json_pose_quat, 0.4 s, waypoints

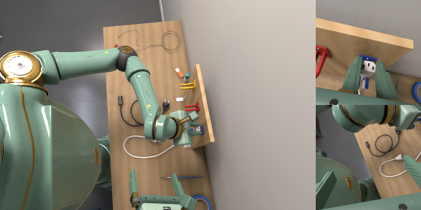R 360 -95 503, -9 73 -68, 90 -24 -37, 110. L 537 37 352, 72 -1 -69, -3 -100 -1, 22. Camera 368 -55 1075, 5 27 -96, 99 -15 1
{"right": {"position": [0.360, -0.095, 0.503], "rotation": [0.358, -0.768, -0.501, -0.178], "gripper": 0.110}, "left": {"position": [0.537, 0.037, 0.352], "rotation": [0.002, 0.920, -0.013, 0.392], "gripper": 0.022}}

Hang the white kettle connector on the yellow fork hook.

{"right": {"position": [0.359, -0.095, 0.503]}, "left": {"position": [0.536, 0.036, 0.359], "rotation": [0.003, 0.919, -0.010, 0.395], "gripper": 0.013}}
